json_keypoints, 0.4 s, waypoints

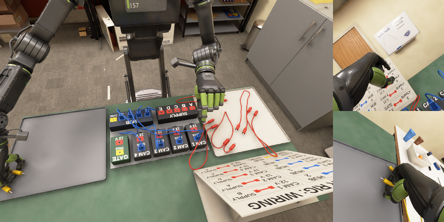R 555 -555 0, 0 0 -100, 93 -36 0, 6, tips 17 32 107, 18 62 108, 6 43 74, -10 40 66, -22 39 60. L 569 98 229, 71 -15 -68, -66 17 -73, 12, tips 15 -27 124, 15 -66 125, 6 -43 74, -10 -41 66, -21 -39 59. Base. Camera 792 -79 625, -54 16 -82, 21 98 5
{"right": {"points": [554.7, -555.6, 119.9, 543.0, -550.5, -0.1, 567.0, -559.7, -0.1], "thumb": [17.3, 31.7, 106.6], "index": [18.0, 61.8, 107.8], "middle": [6.1, 43.1, 74.0], "ring": [-9.8, 40.1, 66.3], "little": [-21.5, 39.3, 60.1]}, "left": {"points": [483.8, 116.6, 310.9, 558.7, 100.8, 217.1, 580.2, 95.4, 240.7], "thumb": [15.0, -27.3, 124.5], "index": [15.2, -66.1, 125.2], "middle": [6.4, -43.4, 74.3], "ring": [-9.9, -40.6, 65.6], "little": [-21.5, -39.5, 59.2]}, "base": [0.0, 0.0, 0.000]}

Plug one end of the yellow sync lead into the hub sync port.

{"right": {"points": [554.0, -555.1, 118.2, 544.5, -551.1, -1.8, 563.2, -558.1, -1.9], "thumb": [17.3, 34.0, 106.8], "index": [18.4, 58.3, 107.9], "middle": [6.1, 43.2, 74.2], "ring": [-9.8, 40.1, 66.7], "little": [-21.4, 39.3, 60.2]}, "left": {"points": [483.7, 116.9, 311.0, 558.5, 101.0, 217.1, 580.1, 95.6, 240.9], "thumb": [15.1, -27.3, 124.5], "index": [15.5, -66.2, 125.2], "middle": [6.4, -43.2, 74.7], "ring": [-9.9, -40.6, 65.1], "little": [-20.9, -38.9, 58.3]}, "base": [0.0, 0.1, 0.000]}
